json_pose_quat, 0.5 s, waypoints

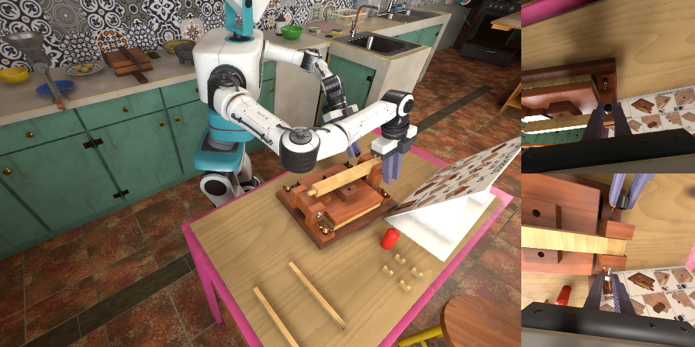R 586 -320 136, 28 -5 -96, 81 54 21, 21. L 500 -185 126, 39 -59 -71, 83 55 -1, 19. Base. Camera 200 -920 678, -4 73 -68, 100 7 1
{"right": {"position": [0.586, -0.320, 0.136], "rotation": [0.136, 0.476, 0.867, 0.048], "gripper": 0.021}, "left": {"position": [0.500, -0.185, 0.126], "rotation": [0.337, 0.436, 0.814, -0.184], "gripper": 0.019}, "base": [0.000, 0.000, 0.000]}

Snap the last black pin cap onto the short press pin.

{"right": {"position": [0.578, -0.308, 0.136], "rotation": [0.135, 0.475, 0.868, 0.049], "gripper": 0.000}, "left": {"position": [0.500, -0.185, 0.127], "gripper": 0.000}}
